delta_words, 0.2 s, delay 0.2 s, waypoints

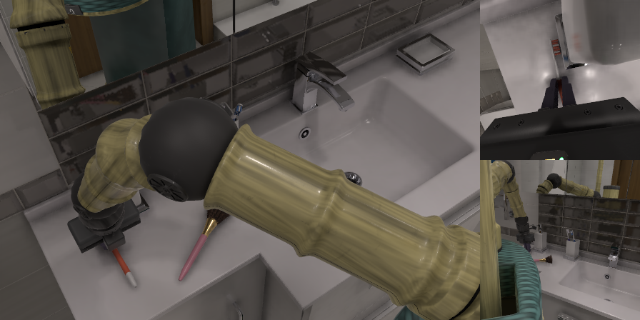R -241 819 493, -15 96 22, 83 0 56, 9. Camera 833, 0 76 64, 100 0 0

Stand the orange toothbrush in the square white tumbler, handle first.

R down 1 tipaway 0 close 9
